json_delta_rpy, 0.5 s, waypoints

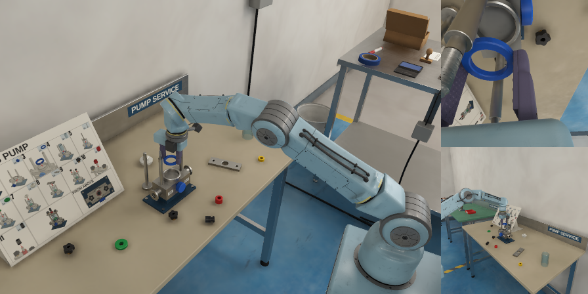R 739 -29 952, 0 1 -100, -100 6 0, 48. Base. Camera 220 840 1752, 32 -74 -59, -90 -42 5

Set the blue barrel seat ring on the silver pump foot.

{"arm": {"position": {"x": 0.1, "y": 0.1, "z": -51.6}, "rotation": {"roll": -0.3, "pitch": 0.0, "yaw": 0.0}, "grip": 0.54}}
